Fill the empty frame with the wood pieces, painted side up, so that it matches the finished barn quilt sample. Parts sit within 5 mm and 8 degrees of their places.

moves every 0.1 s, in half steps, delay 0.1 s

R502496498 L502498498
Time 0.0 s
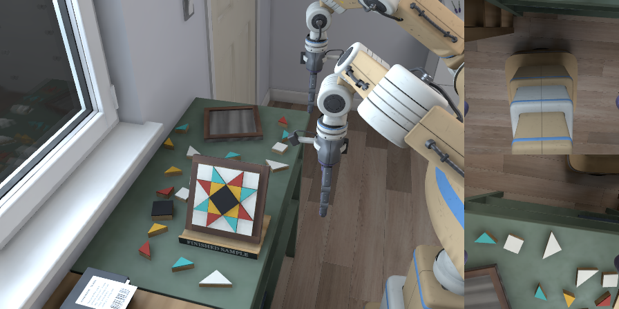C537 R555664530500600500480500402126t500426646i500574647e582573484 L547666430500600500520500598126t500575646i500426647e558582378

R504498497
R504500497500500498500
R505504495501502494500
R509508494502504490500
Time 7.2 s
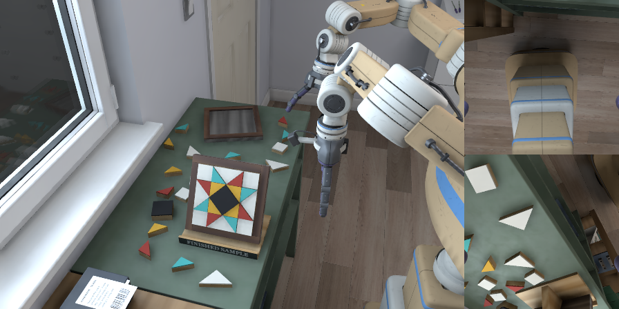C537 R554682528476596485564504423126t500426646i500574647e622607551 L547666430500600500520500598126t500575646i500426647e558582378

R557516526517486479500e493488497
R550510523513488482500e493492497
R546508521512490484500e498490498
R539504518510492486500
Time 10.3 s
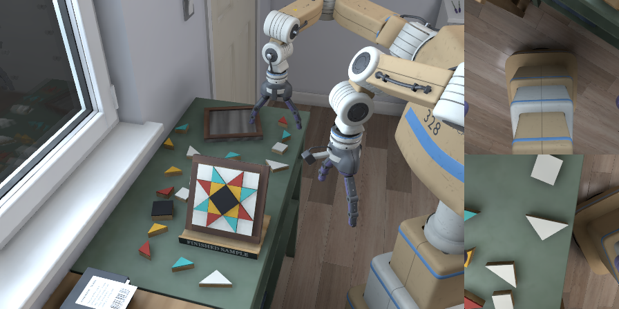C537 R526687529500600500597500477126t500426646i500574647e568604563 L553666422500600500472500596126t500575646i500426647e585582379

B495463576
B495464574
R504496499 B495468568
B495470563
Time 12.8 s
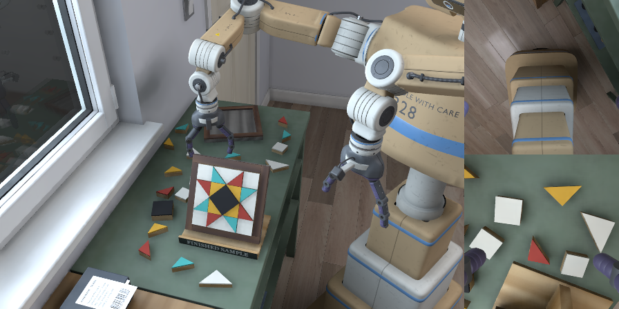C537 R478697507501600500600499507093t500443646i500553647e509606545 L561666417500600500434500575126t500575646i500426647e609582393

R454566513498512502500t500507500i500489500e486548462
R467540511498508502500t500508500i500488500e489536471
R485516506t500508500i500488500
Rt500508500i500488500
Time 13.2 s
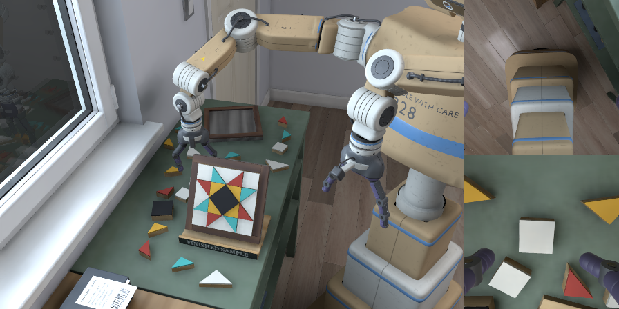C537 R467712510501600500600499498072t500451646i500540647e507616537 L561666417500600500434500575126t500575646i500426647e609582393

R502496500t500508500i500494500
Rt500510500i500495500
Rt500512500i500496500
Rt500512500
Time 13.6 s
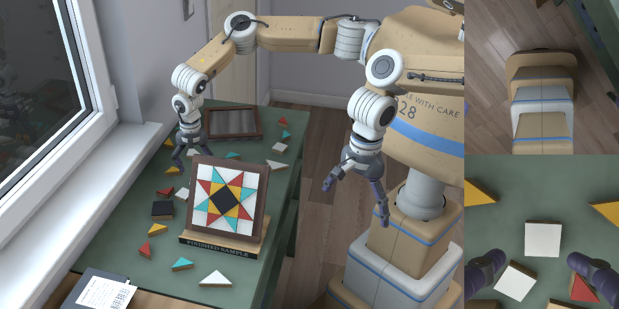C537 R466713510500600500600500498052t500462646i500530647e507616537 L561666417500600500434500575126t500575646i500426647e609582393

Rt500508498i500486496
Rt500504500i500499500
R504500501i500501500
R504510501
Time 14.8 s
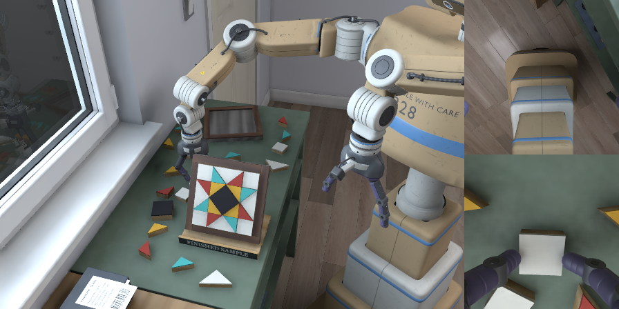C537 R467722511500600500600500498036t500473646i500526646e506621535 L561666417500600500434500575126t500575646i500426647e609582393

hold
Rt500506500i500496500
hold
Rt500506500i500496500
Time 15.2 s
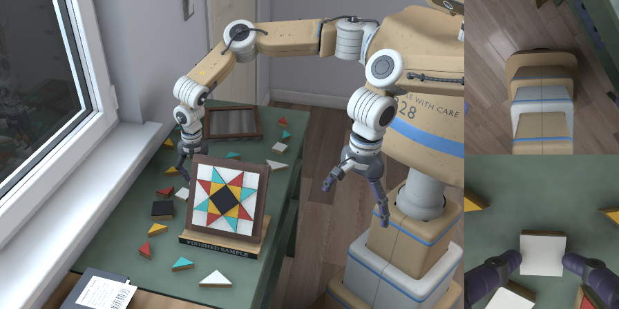C537 R467722511500600500600500498033t500476646i500525646e506621535 L561666417500600500434500575126t500575646i500426647e609582393

Rt500504499i500495499
Rt500507497i500489497
Rt500508497i500488497
Rt500507498i500488497
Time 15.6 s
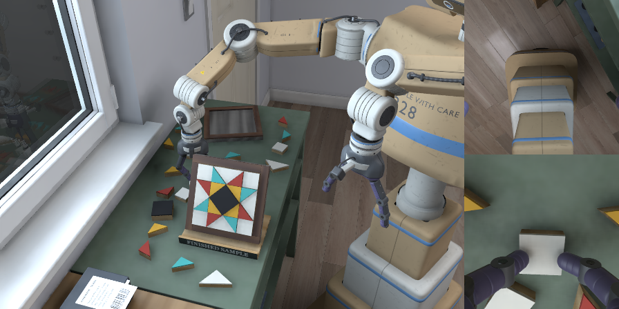C537 R467722511500600500600500498024t500481645i500521646e506621535 L561666417500600500434500575126t500575646i500426647e609582393

R504496499i500487496
R504490499t500509497i500486495
R504472501i500485495
R505452507t500511496i500484494
R512436537
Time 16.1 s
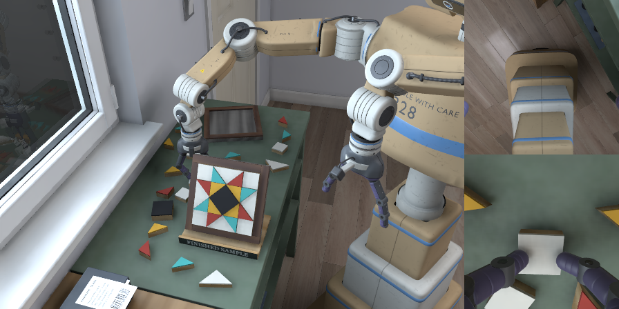C537 R467718511500600500600500498024t500480646i500521646e507618538 L561666417500600500434500575126t500575646i500426647e609582393

R519432572500498500500t500512495i500482493
R528450601
R530472617500498500500
R531488621502496500500
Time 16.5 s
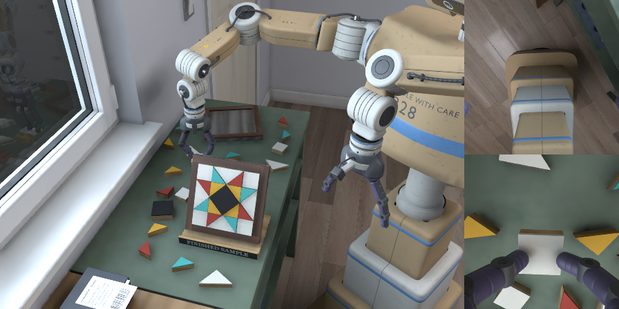C537 R470707525499600500600501499024t500480646i500521646e512614552 L561666417500600500434500575126t500575646i500426647e609582393

R530494625502496498500
R529500621
R531504621500498500500
R530510615502496502500
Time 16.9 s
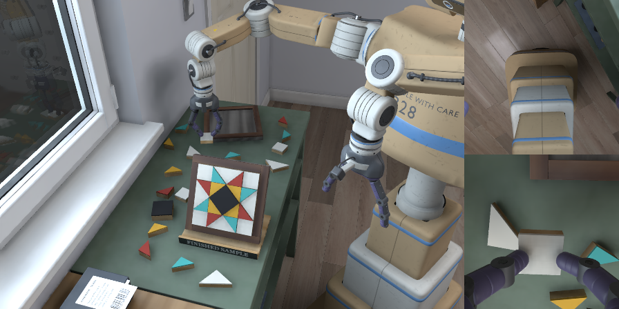C537 R475706552500600499600500501024t500480646i500521646e522617569 L561666417500600500434500575126t500575646i500426647e609582393

R527516607
R521514582502498500500
R514510552
R510504525
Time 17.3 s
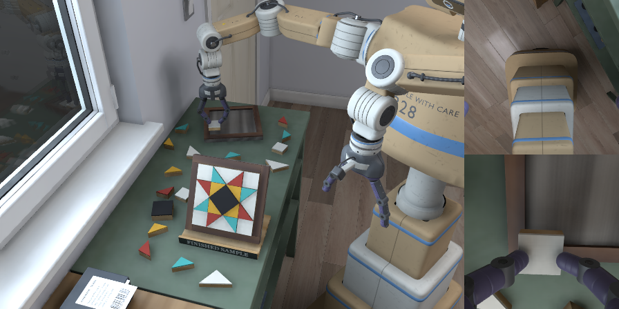C537 R481710574500600499600500503024t500480646i500521646e530620577 L561666417500600500434500575126t500575646i500426647e609582393

hold
hold
hold
hold
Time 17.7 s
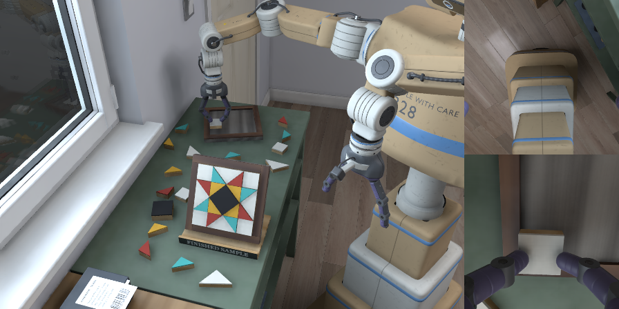C537 R481711578500600500600500504024t500480646i500521646e531621577 L561666417500600500434500575126t500575646i500426647e609582393

hold
R504496497
hold
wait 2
R503502495
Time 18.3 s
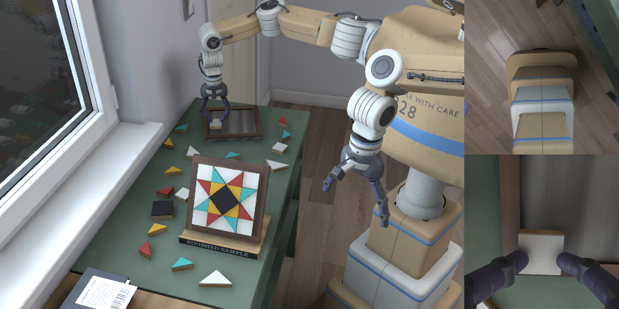C537 R481711577500600500600500504024t500480646i500521646e531621577 L561666417500600500434500575126t500575646i500426647e609582393

R505506493500498500500
R505510495
R504512499
R504514501
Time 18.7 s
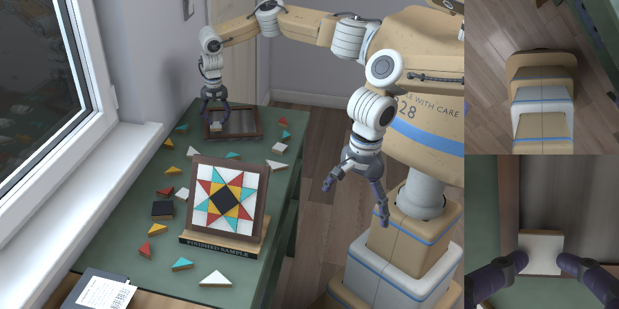C537 R481714577500600500600500504024t500480646i500521646e530621577 L561666417500600500434500575126t500575646i500426647e609582393

R504514499
R501508496
R499502494
hold
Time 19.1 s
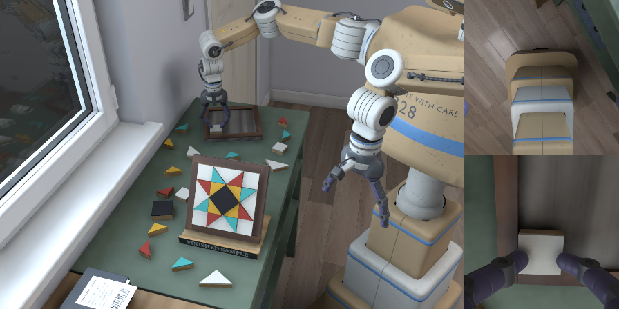C537 R481717576500600500600500505024t500480646i500521646e529621576 L561666417500600500434500575126t500575646i500426647e609582393

R501498496
hold
R504498497
hold
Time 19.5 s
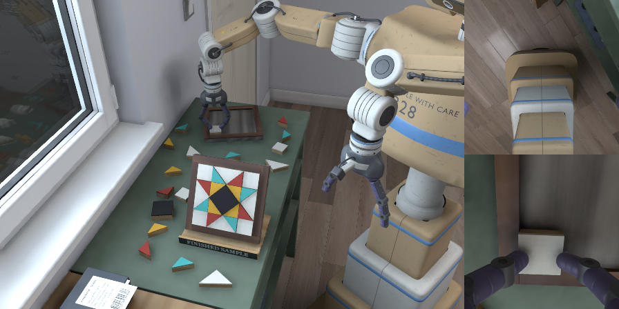C537 R481717576500600500600500504024t500480645i500521646e528621575 L561666417500600500434500575126t500575646i500426647e609582393

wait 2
Rt500511496i500484494
Rt500504498i500492497
Rt500496500i500502500
Rt500493501i500505501
Rt500492501i500507501
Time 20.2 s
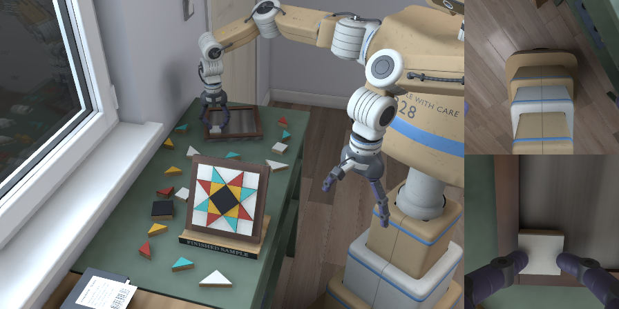C537 R481718576500600500600500504024t500480645i500520646e529621575 L561666417500600500434500575126t500575646i500426647e609582393

Rt500495501i500505501
Rt500499500
hold
hold
hold
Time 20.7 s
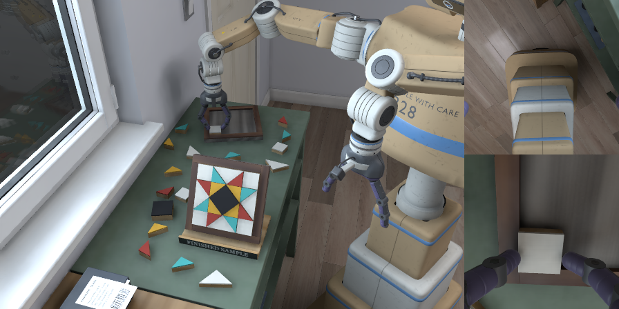C537 R481718576500600500600500505036t500473646i500526647e528621575 L561666417500600500434500575126t500575646i500426647e609582393

R504482497
R505460495500498500500
R515450469500490500500
R532452430500478500500
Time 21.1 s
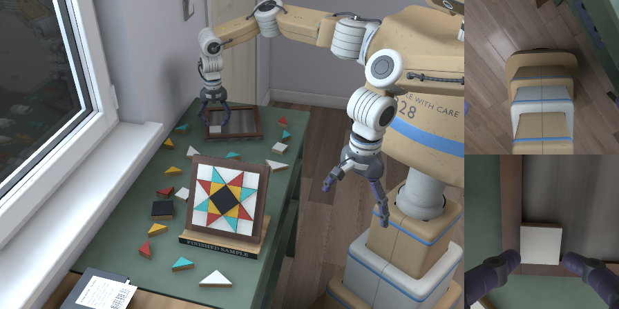C537 R481713575500600500600500506036t500473646i500526647e530620576 L561666417500600500434500575126t500575646i500426647e609582393

R543462398500470500500
R546476383500470500500
R548490381500472498500
R548498379497472496500
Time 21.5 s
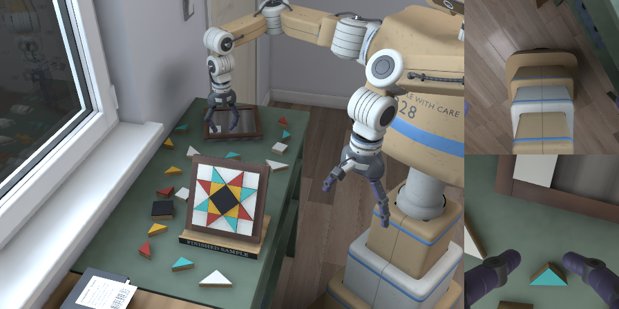C537 R489706553498600501596501526036t500473646i500526647e533620579 L561666417500600500434500575126t500575646i500426647e609582393

R550504379497470496500
R550508379498470498500
R549512385498472498500
R547518389500474498500
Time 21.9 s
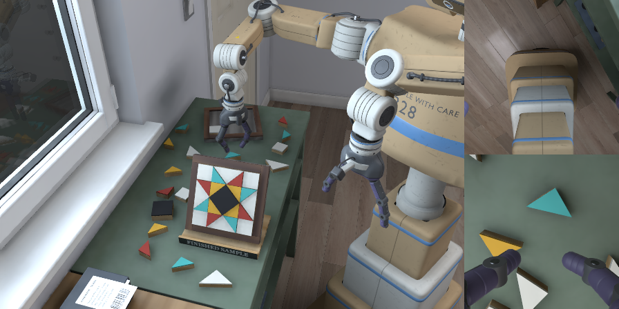C537 R499708527499600501588501547036t500473646i500526647e524618571 L561666417500600500434500575126t500575646i500426647e609582393

R542520404500480498500
R532518430498486498500
R520512460498492498500
R510502484
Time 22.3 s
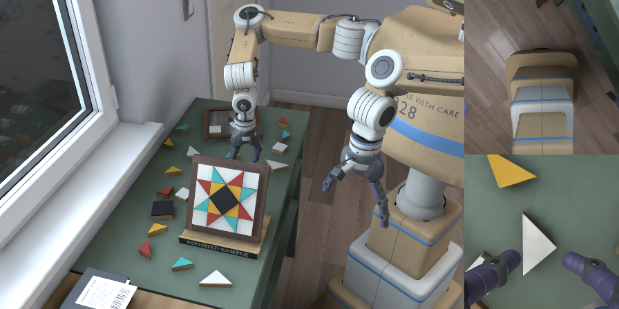C537 R506712509500600501581500558036t500473646i500526647e514618556 L561666417500600500434500575126t500575646i500426647e609582393

hold
R504496499
hold
R502504500
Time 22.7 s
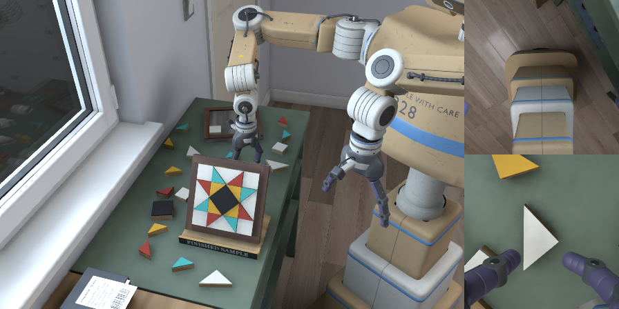C537 R506713508500600500581500559036t500473646i500526647e513618554 L561666417500600500434500575126t500575646i500426647e609582393

R502518500
R502528500
R502532502
R502528502e494504487
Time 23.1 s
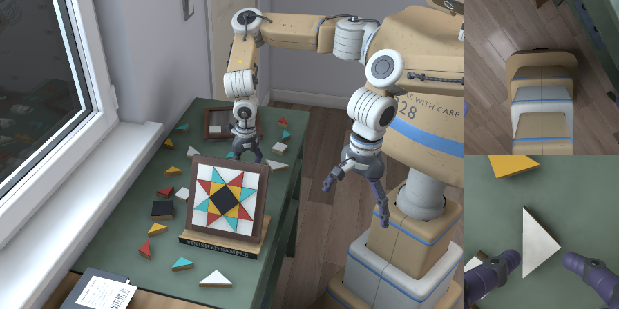C537 R506718508500600500581500558036t500473646i500526647e512620553 L561666417500600500434500575126t500575646i500426647e609582393

R502518502e497504492
R502506500e500506500
Re500504500
hold
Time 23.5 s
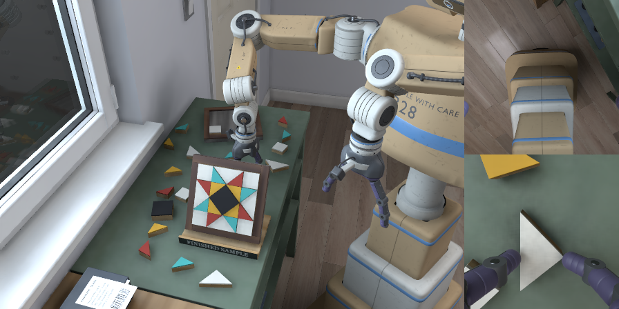C537 R506722508500600500581500558036t500473646i500526647e512621552 L561666417500600500434500575126t500575646i500426647e609582393

hold
Rt500505500i500494500
hold
Rt500505500
Rt500505500i500494500
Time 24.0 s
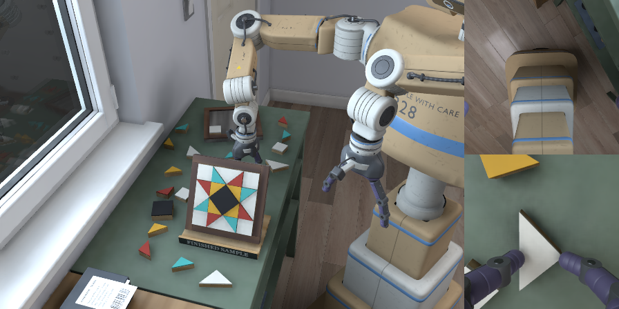C537 R506722508500600500581500559029t500477646i500523647e512621552 L561666417500600500434500575126t500575646i500426647e609582393

Rt500505500i500494500
Rt500505500i500494500
Rt500501500i500498499
Rt500506498i500491497
Rt500510496i500483494
Rt500514494i500478491
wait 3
R502496500
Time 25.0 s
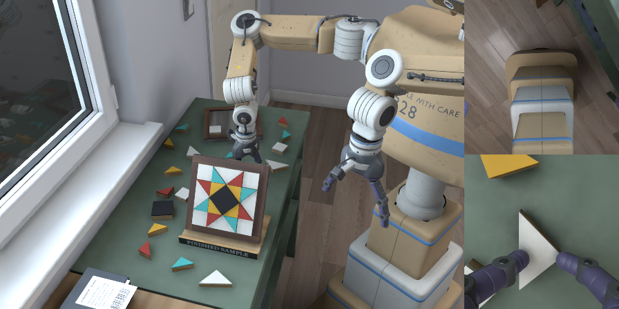C537 R506721508500600500581500559023t500481646i500521647e512621552 L561666417500600500434500575126t500575646i500426647e609582393

R502482500
R502462502500498500500
R499442522500486500500
R495432559500468500500
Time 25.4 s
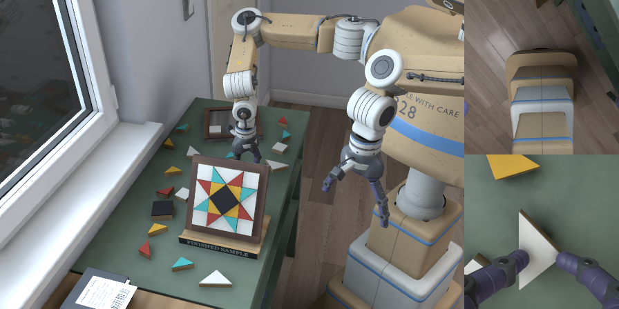C537 R506715510500600500579500562023t500481646i500521647e514619556 L561666417500600500434500575126t500575646i500426647e609582393

R491440595500454500500
R489464613500450500500
R487482624502450500500
R485492624502450500500
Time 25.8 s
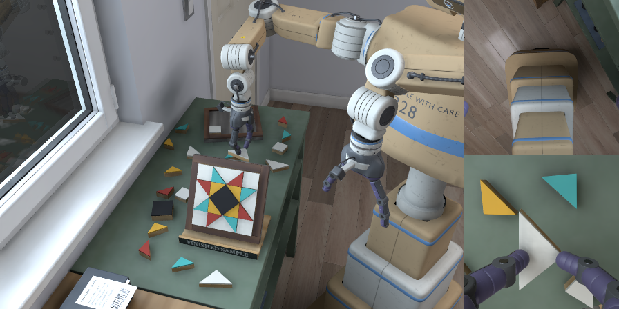C537 R503706530500600499556501583023t500481646i500521647e525618571 L561666417500600500434500575126t500575646i500426647e609582393

R485498626502450500500
R487504624502450502500e552484536 Le497502507
R487508625502450502500e540466524
R486512620502454502500e522470513
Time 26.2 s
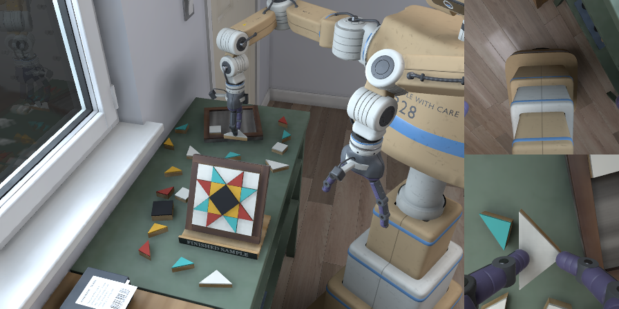C537 R499707557501600499522500598023t500481646i500521647e539618583 L561666417500600500434500575126t500575646i500426647e609582393

R486516601500462502500
R491514574500472502500
R497510543502484502500
R501502516
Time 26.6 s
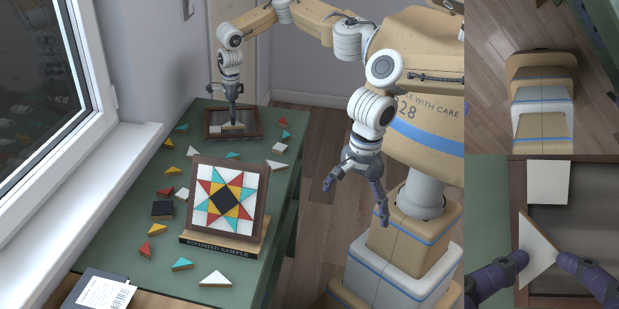C537 R496711577501600499497501600023t500481646i500521647e543614585 L561666417500600500434500575126t500575646i500426647e609582393

hold
R504496499500500502500
hold
hold
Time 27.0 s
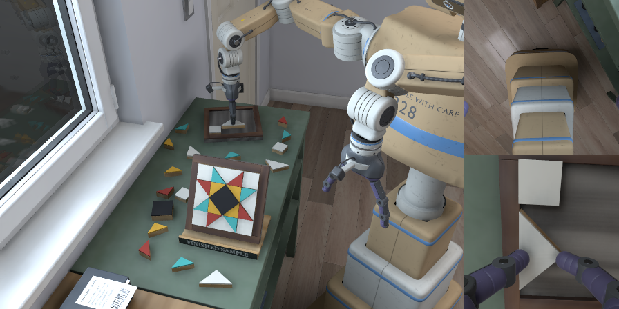C537 R496711578500600500496500600023t500481646i500521647e543614585 L561666417500600500434500575126t500575646i500426647e609582393

R504502499
R504506499
R504512499
R504514499
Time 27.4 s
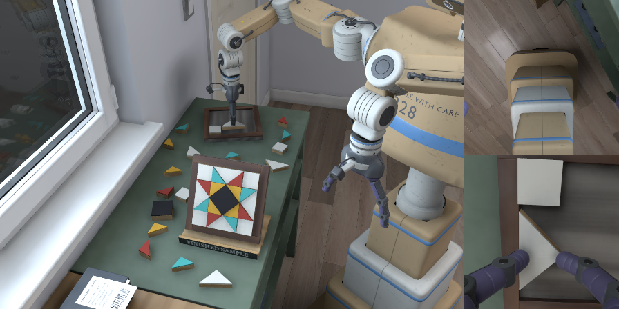C537 R496712578500600500496500600023t500481646i500521647e543614585 L561666417500600500434500575126t500575646i500426647e609582393

R504514499
R504514499
R501510496
R501504494
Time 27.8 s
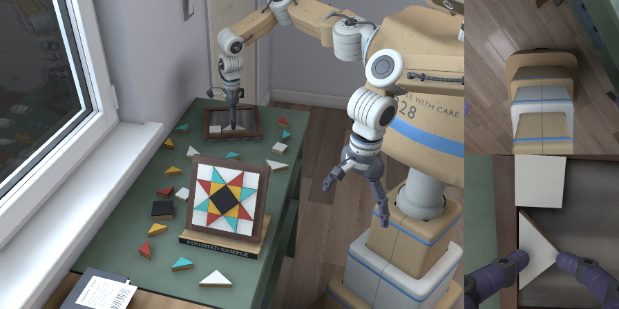C537 R497716578500600500496500600023t500481646i500521647e541615585 L561666417500600500434500575126t500575646i500426647e609582393

hold
R503498495
hold
R502498500
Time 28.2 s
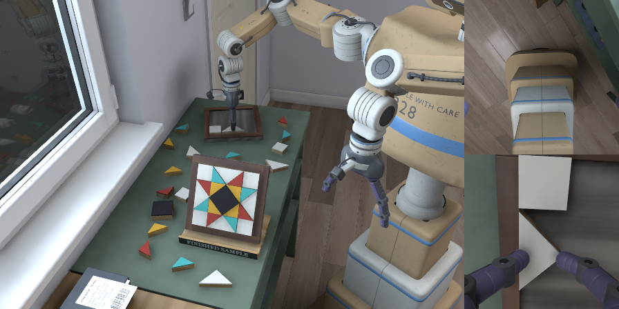C537 R496717577500600500496500600023t500481646i500521647e541615584 L561666417500600500434500575126t500575646i500426647e609582393

R502498500
hold
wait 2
Rt500509496i500484494
Rt500500499i500496498
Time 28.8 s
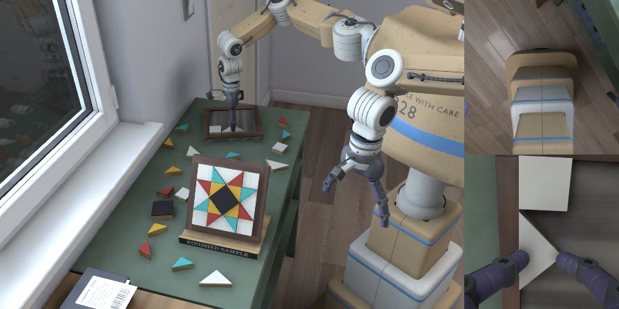C537 R496717577500600500496500600023t500481646i500521647e540615584 L561666417500600500434500575126t500575646i500426647e609582393

Rt500493500i500504499
Rt500492500i500506499
Ri500507500
Rt500497500i500504500
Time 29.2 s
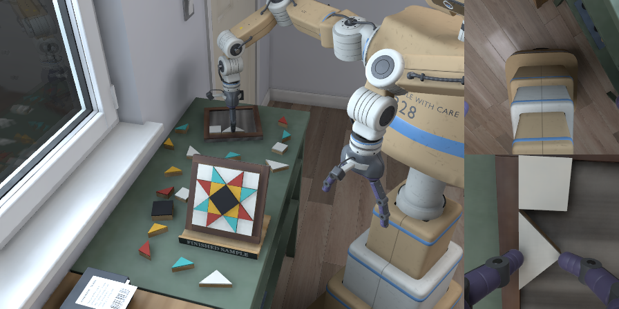C537 R496717577500600500496500600035t500474646i500525646e540615584 L561666417500600500434500575126t500575646i500426647e609582393

hold
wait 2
R504492499
R506470499500504500500
R515450492500510500500
